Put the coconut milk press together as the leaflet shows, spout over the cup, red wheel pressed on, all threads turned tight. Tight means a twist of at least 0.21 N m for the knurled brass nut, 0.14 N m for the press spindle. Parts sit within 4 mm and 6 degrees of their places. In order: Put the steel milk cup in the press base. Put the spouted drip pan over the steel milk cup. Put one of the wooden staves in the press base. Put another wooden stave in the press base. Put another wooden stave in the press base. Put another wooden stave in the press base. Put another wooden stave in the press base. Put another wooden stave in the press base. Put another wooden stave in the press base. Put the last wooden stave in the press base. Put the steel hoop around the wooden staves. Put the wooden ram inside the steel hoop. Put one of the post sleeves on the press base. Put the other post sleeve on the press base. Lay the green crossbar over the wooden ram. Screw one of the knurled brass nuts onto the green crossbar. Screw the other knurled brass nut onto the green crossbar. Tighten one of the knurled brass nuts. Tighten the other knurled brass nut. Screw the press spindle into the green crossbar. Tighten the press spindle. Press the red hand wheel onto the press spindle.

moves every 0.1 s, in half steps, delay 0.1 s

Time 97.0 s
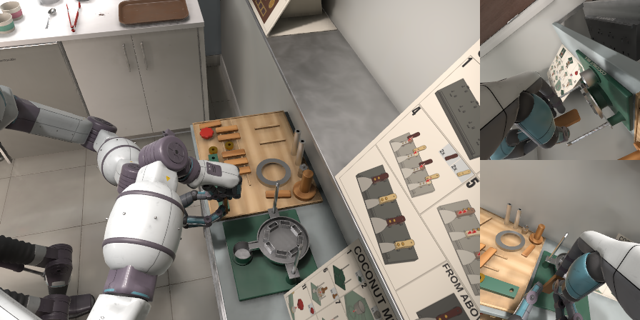C549 R495707399508599508599492508000t521544653i525570654m509555583e442672280 L488717399598500522478500598031t521470653i530418655m505417654e371753500

R573514440496526499500e497494495 L485500521495500521500t500499500
R594514435496530499500e502496502 L512498546491500539500
R610516447496532501500m500501498e512500519 L529500562488500555500
R621510461494530501500e525498544 L542498577486500564500
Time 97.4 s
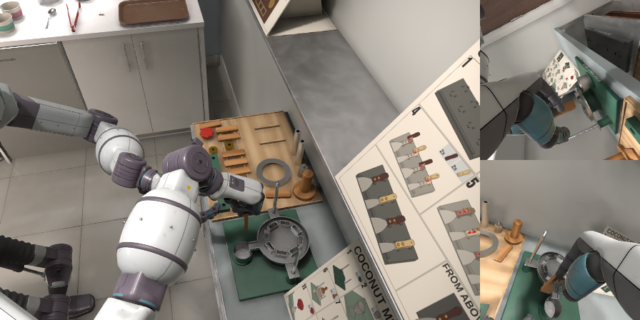C549 R512709388508600504599492491000t521544653i525570654m509555580e441672279 L486718404596519521478500598034t521469653i530415655m505415654e372749506

R624508476494528499500e532496558 L543502583485500568500
R620506488494522499500e532496560 L544500588484500570500
R611508490497514497500e528500557 L544504588484500574500
R590506493498508498500e519500543 L548508590484500574500
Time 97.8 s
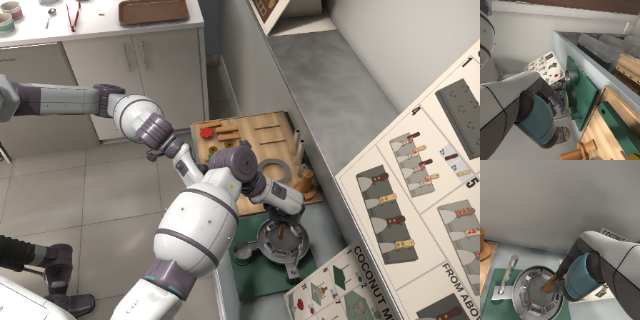C549 R536711383507600499596493474000t521544653i525570654m509556578e447671289 L494721421576562517478500598033t521469653i530415655m505415654e383728519

R563506493 L547514592484500574500
R533504497 L542526595484500574500
R512500501 L540532597484500572500
L535540590486500564500
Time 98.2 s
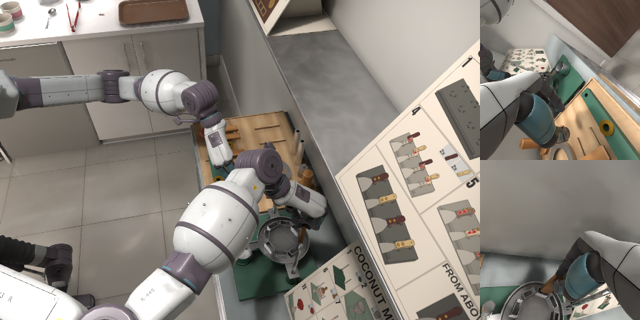C549 R548712382507600499596493471000t521544653i525570654m509556578e450671296 L501726439536593507479501598033t521469653i530415655m505415654e392713522

L528546576488498555500
L518552549492498537500
L510552527498498520500
L502536509500500508500
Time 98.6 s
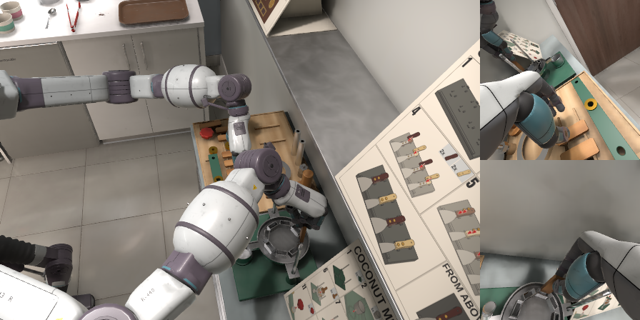C549 R548712382508600499596492472000t521544653i525570654m509556578e450671296 L504736452503600499478502598033t521469653i530415655m505415654e399709517

hold
L500502500
hold
hold
R500504500 L500510500
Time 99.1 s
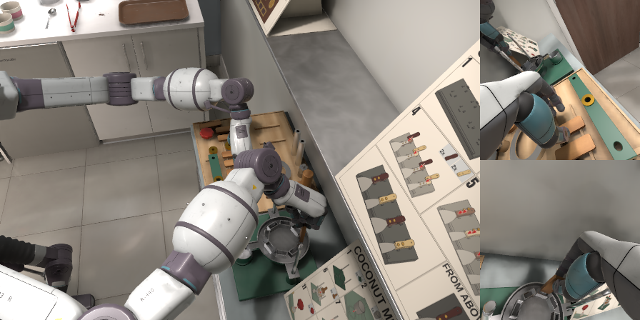C549 R547712382508600499596492472000t521544653i525570654m509556578e450671296 L504739453501600499478501598033t521469653i530415655m505415654e400710515

R500506500502502502500 L500520500502500498500
R500510500 L500526500
R500512500 L500522498
R500516500 L502514492
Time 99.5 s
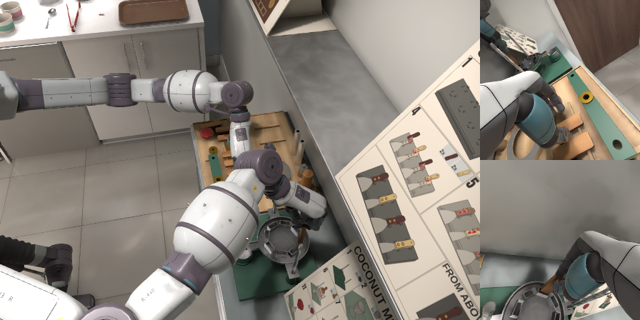C549 R547713382507600499595493471000t521544653i525570654m509556578e450672297 L505743453501600500478500598033t521469653i530415655m505415654e399711515

R500518500t502511497 L503506484
R500518500 L504500480
R500516498 L504500480
R500510500 L503500486
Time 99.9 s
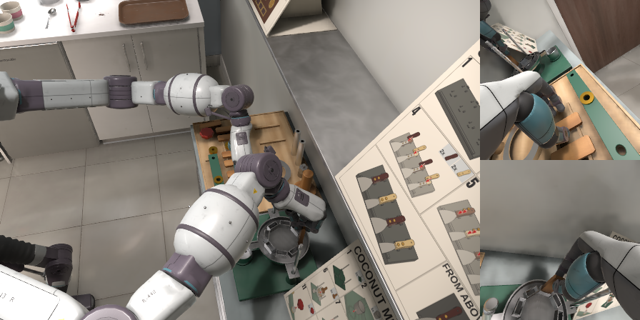C549 R547716382507600499595493471000t522545653i525570654m509556578e450674297 L505744451501600500478500598033t521469653i530415655m505415654e400712513

R500506500
L499500506
L497502514
R500500500 L497510512
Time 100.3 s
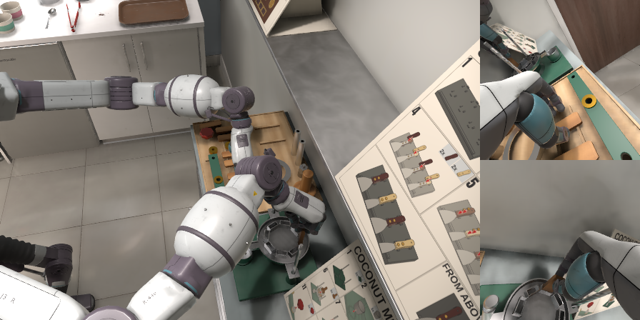C549 R547718382507600499595493471000t522545653i525570654m509556578e450674296 L505744449501600500478500598033t521469653i530415655m505415654e401712513

L499516506
L500514500
hold
hold
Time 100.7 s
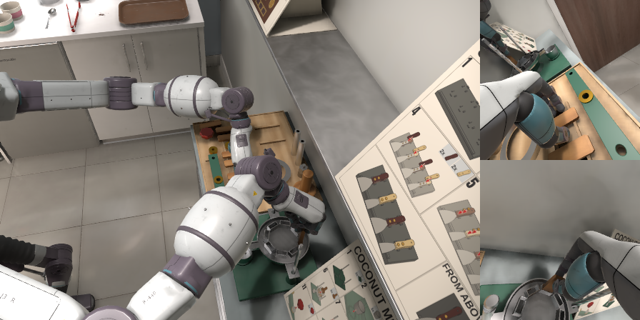C549 R547718382507600499595493471000t522545653i525570654m509556578e450674296 L505747451501600500478500598033t521469653i530415655m505415654e399714513

hold
R500498500t501506498i501495498 L498502500t500497500i500504500m500503500
R500496500t500501500i500499500 L498502500500498502500t500495500i500506500m500505500
Rt500499500i500501500 Lt500495500i500506500
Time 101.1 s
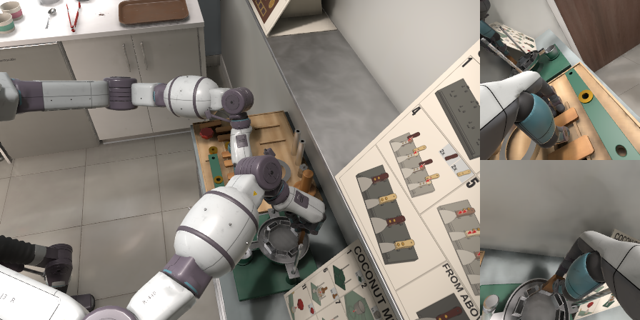C549 R548718382507600499595493471000t522545653i525571655m509556578e450674296 L505747451501600500478500598030t521468653i530417655m505417654e399714513

Lt500496500i500507500m500505500
Rt500499500 Lt500501500i500502499m500505500
R500498500t500499500i500501500 Lm500502500
R500478500t500495500i499504500 Lt501494499i499504499
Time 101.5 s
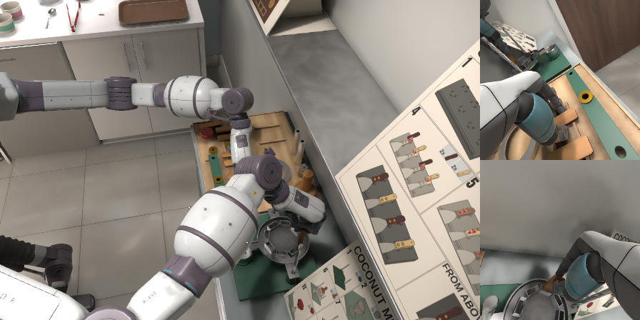C549 R547717382507600499595493471001t521543653i525572655m509556578e450674296 L505747451501600500477500597024t521467654i530422655m505422655e399714513

R498458500t500491500i498510500m500499506e500478498 L500496500t501488498i499507499
R485452501t500493500m500499505e499474494 L498474500500500498500t501486497i500509498m501502499
R469460503500496500500m500499509e494480482 L493448492501500494500
R435470506500490500500m500500506e485488464 L478430471505500477500t501487497i500510497m500505498
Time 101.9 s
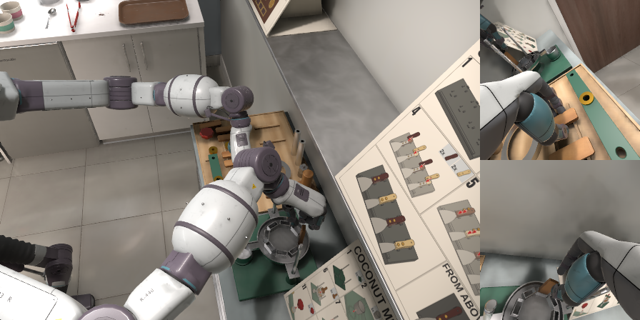C549 R546710382507600499595493471012t521535653i523581655m509555583e450671296 L505744451501600500477500597021t521464653i530423655m506421655e399713513

R406472508500484500500m500501505e477492448 L459428444510500457500e459500546
R380474512500480500500m500500503e473494445 L445430424513500441500
R369470520500478500500m500500503e473492447 L441434415515502432500
R369474538500474500500e481492465 L449450415516502428500
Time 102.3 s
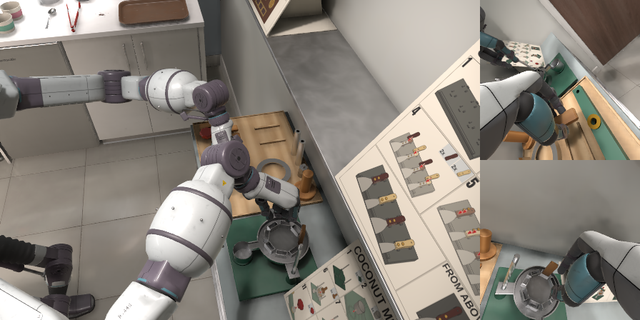C549 R526705384509600500598492482013t521535653i523582655m509554590e446669287 L498729439532594508477500597021t521464653i530423655m505422654e393712521

R377478555500470502500m500500502e490492481 L462468422514502425500
R392482564500470502500m500500502e498492498 L473484426514502425500
R404486565500472502500 L480492432514502425500
R427496551500478502500 L484496433516500426500
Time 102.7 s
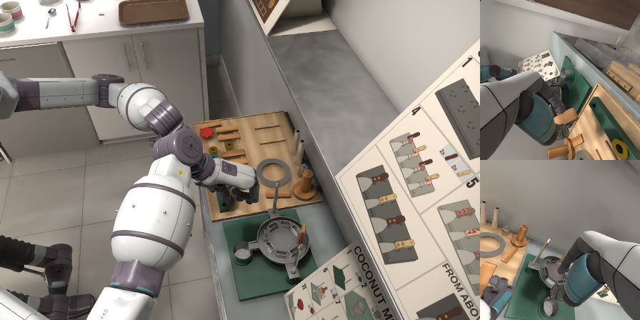C549 R502700395510600501600490502013t521535653i523582655m509554592e443668281 L493721424575564517477500597021t521464653i530423655m505422654e384720524

R451506534500484502500 L487498431516500426500
R478508516 L490500424516500430500
L495502419514500436500
L500504424513500452500
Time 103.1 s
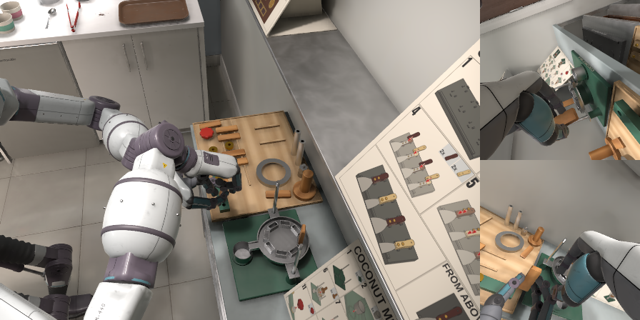C549 R493701401509600502599490511013t521535653i523582655m509554593e444668283 L491718410596519522478501597021t521464653i530423655m505422654e376739514

L505504440509500469500
L508502465
hold
L502502500500500498500
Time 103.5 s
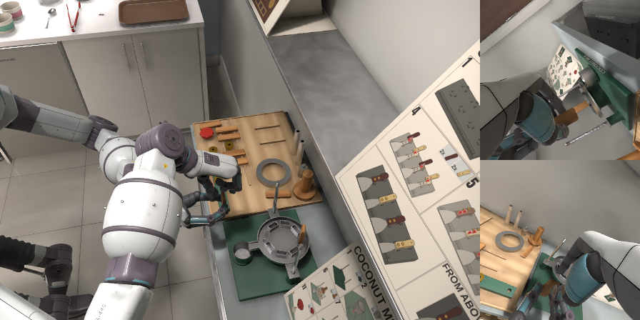C549 R493701400509600502599491511013t521535653i523582655m509554593e444668283 L492717399597500522478500597021t521464653i530423655m505422654e372752501

hold
L500502500
R500502500t500501500i500498500
R498514498504500499500t500504500i501495500
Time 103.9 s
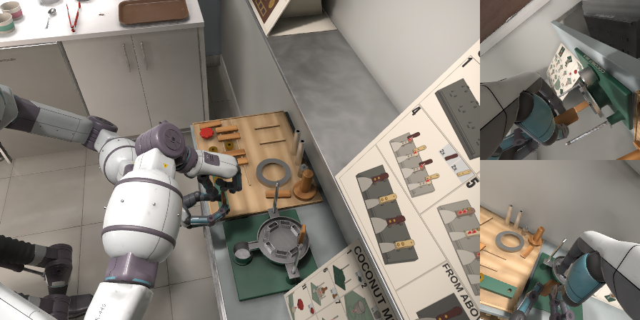C549 R493701401509600502599491511013t521535653i523582655m509554593e444668283 L492717399597499522478500597021t521464653i530423655m505422654e372753500

R499526496509498498500
R499530496t500504500i501495500
R500522498t500503500i500495500
R500514500t500503500i500495500
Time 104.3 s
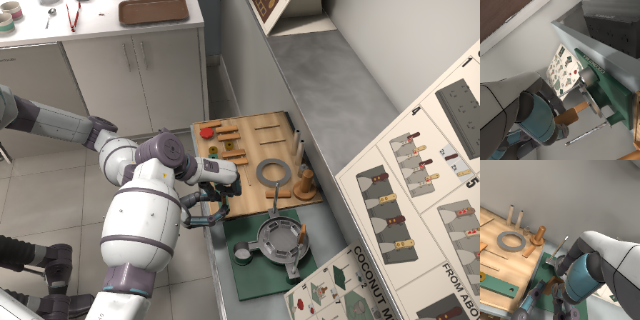C549 R493705400510599506599490511006t521539653i524576655m509554593e442671280 L492718399597499522478500597021t521464653i530423655m505422654e372753500

Rt500503500i500495500
Rt500503500i501495500
R500500500t500504500i501495500
Ri500500499
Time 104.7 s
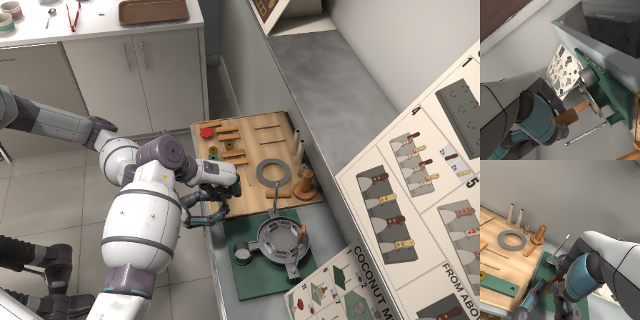C549 R493706400510599506599490511000t522542653i524571655m509554593e442672280 L492718399597499522478500597021t521464653i530423655m505422654e372753500

Rt500501500i500497499
Rt500505498i501492497m500500498
Rt501509497i502487496m500499496
Rt501510497 Lt502490498i500507498m500503499
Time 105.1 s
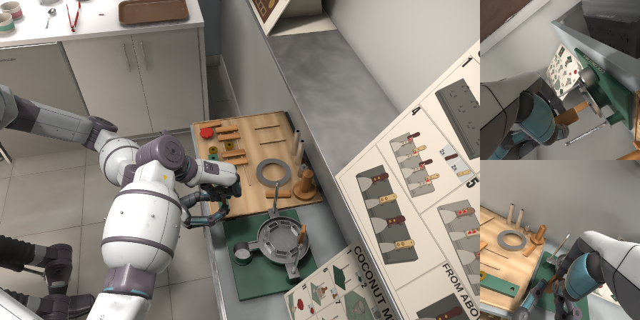C549 R493707400510599506599490511000t522543653i524570655m509554592e442672280 L492718399597499522478500597021t521464653i530423655m505422654e372753500

R500498500t501510497m500500496 L500498500t501497500i500502500m500501500
R500496500m500500496 Lt500501500i500499500m500499500
Rm500500496
Rm500500496 Li500499500m500499500
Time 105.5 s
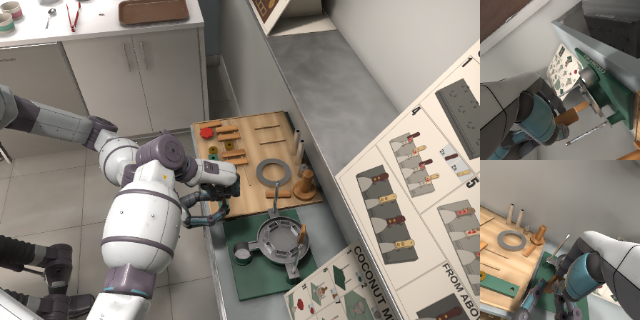C549 R493706400510599506599490511000t522544653i525569655m509554586e442672280 L492717399597499522478500597024t521466654i530422655m505421655e372752500

Lt500501500i500499500m500499500
R504500499m500500496e500492498 L498500500t500503500i500497500m500497500
R520502494500498500500 L479500495t500506500i500493500m500494500
R538506484500494500500m500501497 L460502495499500504500t500504500
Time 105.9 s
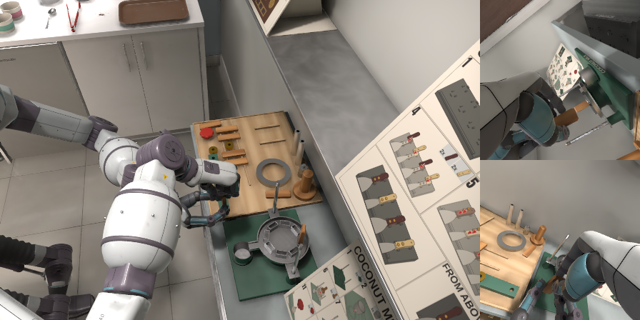C549 R494706400510599506599490511000t522544653i525569655m509554582e442672280 L491717399597499522478500597028t521468654i530419655m505419654e372753500

R554512461498484502500 L464502506497500512500t500501500
R569514439498476502500 L484500525495500523500t500499500i500500499
R590516436498470502500e469500454 L509498553491500539500
R608514446498466500500e483498476 L525500573488500553500
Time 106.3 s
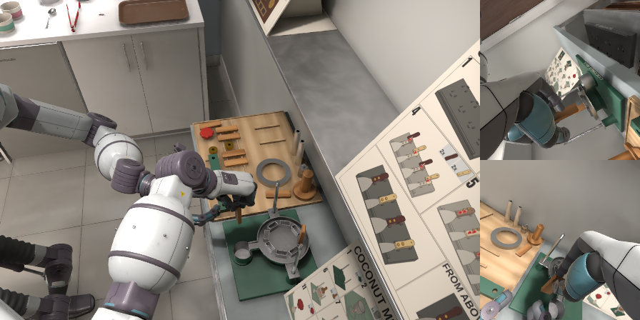C549 R506708392508600505597491524000t522544653i525569655m509555580e438672275 L485718402597511522478500598035t521470654i530415655m505415655e371751504

R620510469498468500500e503498505 L537500592486500562500t500499500
R623510490498472500500e522500531 L540502599485500568500
R617508507498478500500 L539500601484500570500
R607510518498486498500 L539502601484500572500e535404547
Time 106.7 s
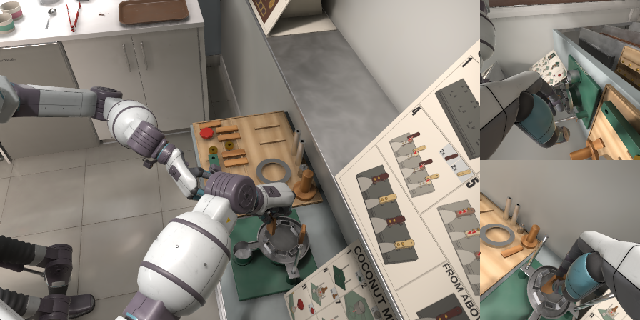C549 R530710387506600505590492544000t522544653i525569655m509555580e439672275 L491720420584552519478500598034t521469654i530415654m505415655e379731519

R583508523500492498500 L541506603484500572500
R558508523 L540514607484500574500
R531506515 L538524613484498574500
R512502509 L536530615482498572500
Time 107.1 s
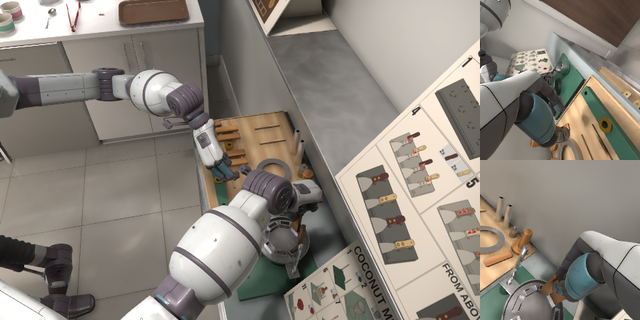C549 R545712391506600505587493548000t522544653i525569655m509555580e445672286 L497724440548587511478500598034t521469654i530415654m505415655e386714527

L532540607483500566500
L526548596487500559500
L518552565493500541500
L511552535497498522500
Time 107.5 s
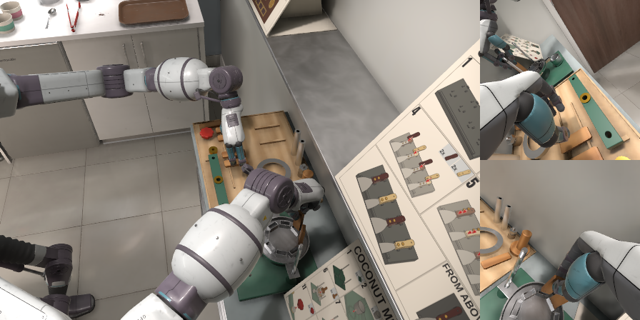C549 R546712391507600505587492548000t522544653i525569655m509555580e446673288 L501733461507600500478502598034t521469654i530415654m505415655e393708523

L504540511
L499518504502500502500
hold
L500500500
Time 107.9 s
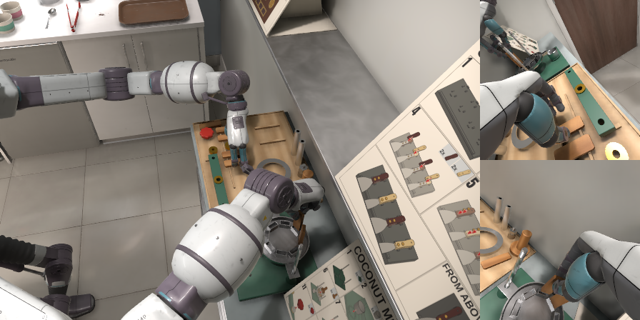C549 R546712391507600505587492548000t522544653i525569655m509555580e446673288 L502739463500600499478501598034t521469654i530415654m505415655e395709521

hold
hold
R502504500502502502500 L502512500
R502508500502504502500 L504524501502500498500
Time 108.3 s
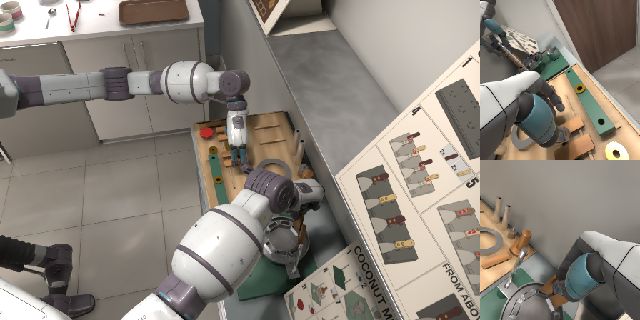C549 R546712391507600505587492548000t522544653i525569655m509555580e446673288 L502739463500600499478501598034t521469654i530415654m505415655e396709521

R502512500 L502528500
R500512500 L502520498
R500514500 L502512492
R500516500 L503506484
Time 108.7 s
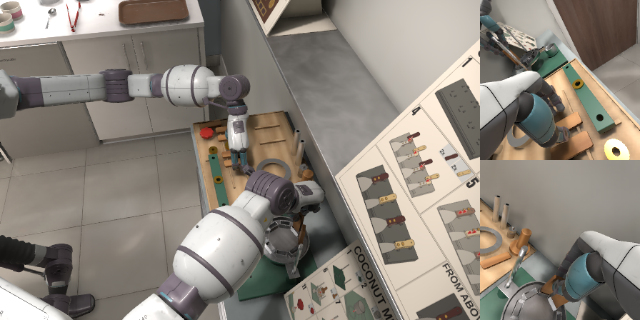C549 R546714391506600505588493547000t522544653i525569655m509555580e446674288 L502744463501600500478500598034t521469654i530415654m505415655e395711520

R500518500 L505502479
R500516500 L505500479
R500512500 L503500486
R500506500 Lt501500499
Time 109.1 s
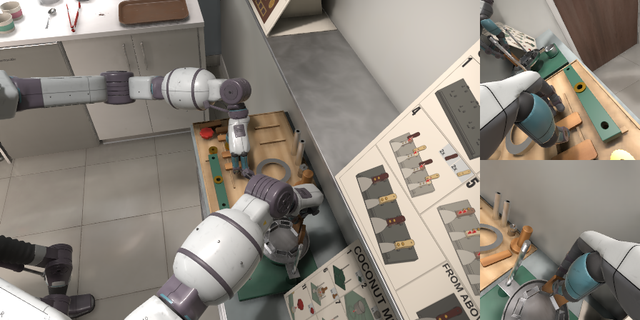C549 R546718391506600505588492547000t522544653i525569655m509555580e446675288 L503744459501600500478500598034t521469654i530415654m505415655e397711518

R500502500t502511497i502490497m500501499 L498500508
L497504514
L497510512e494498509
L499516506
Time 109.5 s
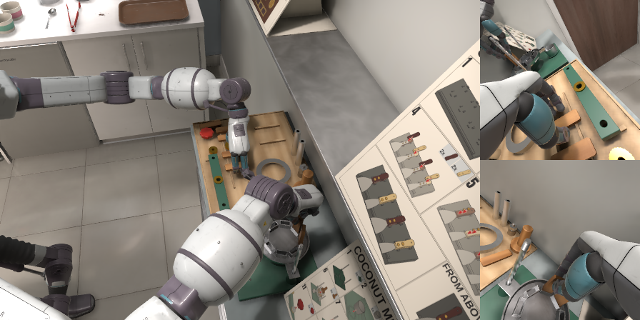C549 R546718391506600505588492547000t522544653i525569655m509556579e446676288 L503745461501600500478500598034t522469653i530415654m505415655e396711519

L500512502t500500501
L500506500
hold
hold
R500500500t501508498i501492498 L500500498498500500500t500497500m501502500
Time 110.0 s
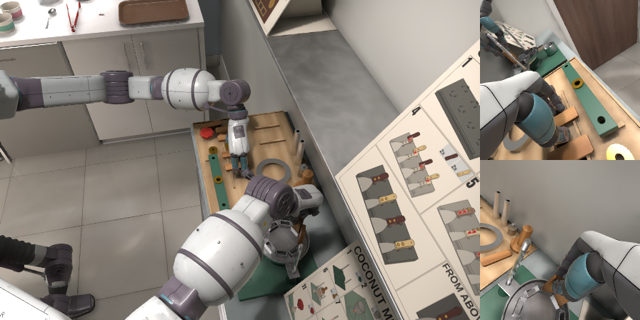C549 R546718391506600505588492547000t522544653i525569655m509556579e446676288 L503747461501600500478500598034t522469654i530415654m505415655e396711519

R500498500t500503499i500497499 Lt500494500i500504501m501505500
Rt500499500i500501500 L500502498t500494500m500505500
Lt499494500i500505500m500505500
Rt500499500i500501500 Lt499495500i500506500m500505500
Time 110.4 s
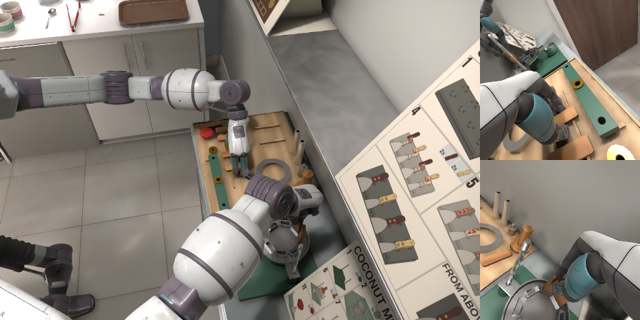C549 R546718391506600505588492547000t522542653i525571655m509556579e446676288 L503747461501600499478501598025t522464654i530418655m506419655e395712519

R500496500 Lt500498499i500503499m500501499
R500478500t501497500i500503500e502484500 Lt501494498i499505499m500501499
R498458500t500494500i499508500m500499503e504472501 L500498500t501489497i499506498m500502499
R488450497500502500500t500492500i499510500m500499504e499474494 L498476500t501487497i499508498m500504499
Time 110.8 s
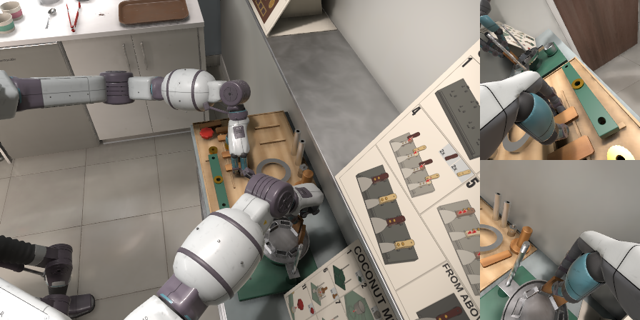C549 R546715391506600506588492547003t522540653i525573655m509556579e446675288 L503747461501600499478501598022t522463653i530421655m506420654e395712519

R471460494498506500500i498508500m500499509 L495454495500500498500t501488497
R439470487496510499500t500498500m500500505 L485438476503500484500t501488497i500509498
R410472480494514499500 L472438451507500469500
R383470480495518497500m500500503e467482444 L457436427510500453500
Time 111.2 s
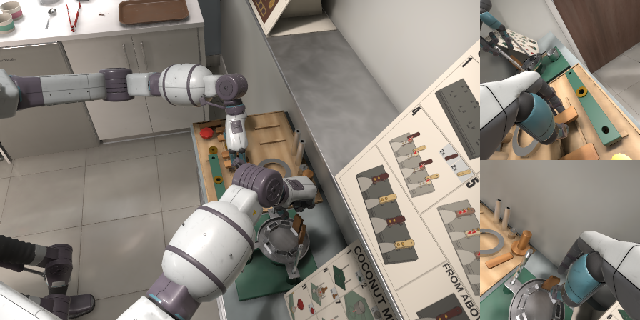C549 R538708389506600503590493542014t522534653i523582655m509555587e444671284 L501738458508600501478501598021t521462653i530421655m506421655e395710521

R372468488493520496500e472476453 L450434413513500443500
R369472516490524498500e491476484 L450444409514500438500
R377478545488526497500m500500503e516478522 L460458411512500435500
R391482566488526497500e533478552 L473476416513500433500
